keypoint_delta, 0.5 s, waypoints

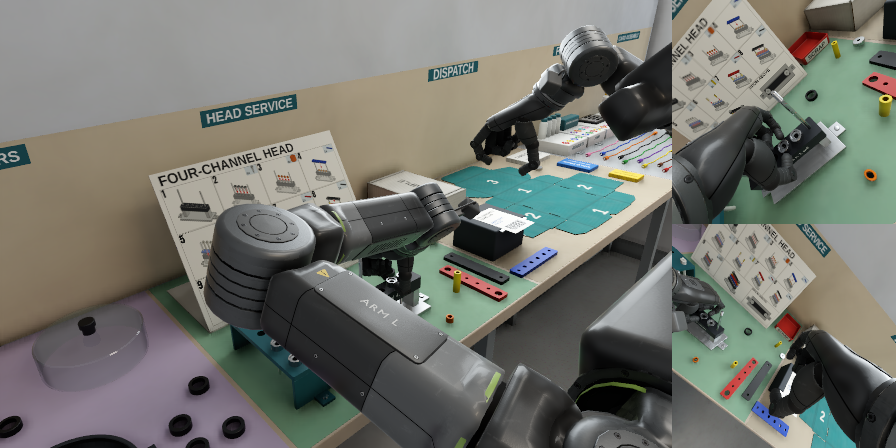R 290 292 828, 0 100 0, -77 0 63, 33, tips 16 11 115, 16 75 108, 6 44 75, -10 40 66, -21 39 60. L 78 473 734, -1 100 6, 50 6 -86, 13, tips 17 -26 107, 18 -65 108, 6 -44 63, -10 -43 56, -22 -42 51. Base. Camera 1390, -2 43 90, 100 4 0

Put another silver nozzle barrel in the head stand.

R499500498488500513514500493t501512491i501495500m500500499r500500500l501500500 L500500500503501496499501504t500502500i499496500m500501511r500501507l501503508 B500500500
